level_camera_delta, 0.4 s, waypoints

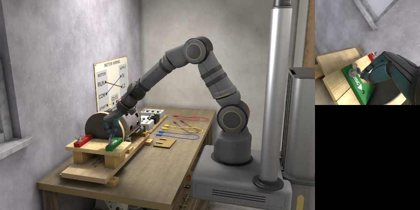R -205 437 1178, -5 100 1, -100 -5 0, 0, tips 13 32 105, 14 44 106, 5 38 54. Base. Camera 612, -1 26 97, 100 2 0

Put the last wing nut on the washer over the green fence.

R500508499500500500501t502508497i501496499m500500500 B500500500
